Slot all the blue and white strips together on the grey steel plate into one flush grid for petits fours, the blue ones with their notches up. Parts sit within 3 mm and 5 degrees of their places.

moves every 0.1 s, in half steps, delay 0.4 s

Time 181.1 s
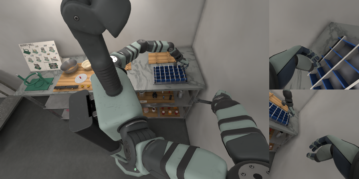C554 R581640322511598513563483575014t513526605i520553606m505552606r491534555e536559240 L583700439501600500400501504008t512472605i520451605m505451605r492465553e494625428

L376452501t500512500i500489500m500489500
L371470501t500512500i500489500m500489500
L372488498498502501500t500512500i500489500m500489500
L375498499i500491500m500492500
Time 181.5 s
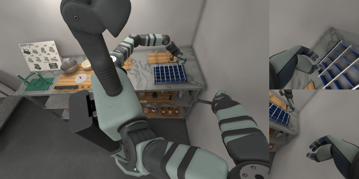C554 R581640321511598513563483575014t513526605i520553606m505552606r491534555e537559240 L571686439501600501400501504024t512479605i520443605m505442605r492466555e480617437

L375500499i500495500
L373498500
L375498499
L384498499
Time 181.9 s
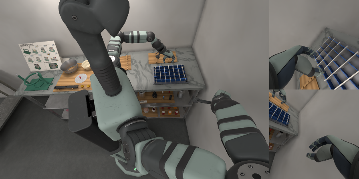C554 R581639322511598513563483575014t513526605i520553606m505552606r491534555e537559240 L545679440502600501400502504052t512493605i520429605m505429605r492466555e453613442

L399500499e415486459
L422500500e438484466
L446500500
L468498498
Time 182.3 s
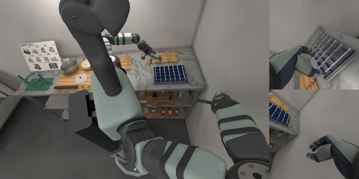C554 R581639322511598513563483576014t513526605i520553606m505552606r491534555e537559241 L519679441502600500400501505061t512497605i520424605m505424605r492466555e428611437

L484498499
hold
hold
hold
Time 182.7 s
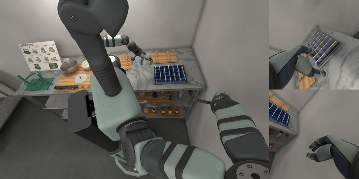C554 R581639322511598513563483575014t513526605i520553606m505552606r491534555e537559241 L502679441501600500400501505061t512498604i520424605m505424605r492466555e414609429

hold
hold
hold
hold
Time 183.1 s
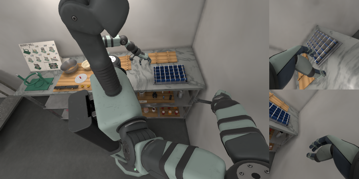C554 R581639322511598513563483575014t513526605i520553606m505552606r491534555e537559241 L500679442501600500400501505061t512498604i520424605m505424605r492466555e412608428

hold
hold
hold
hold
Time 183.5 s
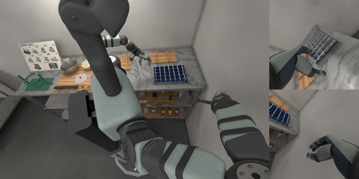C554 R581639322511598513563483575014t513526605i520553606m505552606r491534555e537559241 L500679442501600500400501505061t512498604i520424605m505424605r492466555e412608428

hold
hold
hold
hold
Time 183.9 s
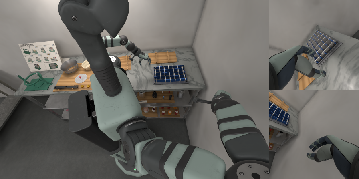C554 R581639322511598513563483575014t513526605i520553606m505552606r491534555e537559241 L500679442501600500400501505061t512498604i520424605m505424605r492466555e412608428

done
